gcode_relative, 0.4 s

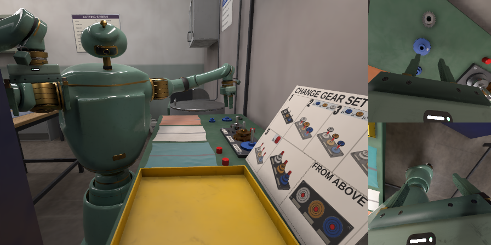R 331 -245 220, 0 0 -100, 0 -100 0, 110. L 193 677 100, 3 9 -100, 95 -31 0, 46. Base. Camera 1017 -241 322, -79 56 -26, 58 81 -1

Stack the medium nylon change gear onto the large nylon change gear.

T2 G91 G1 X-21.2 Y15.5 Z-43.0
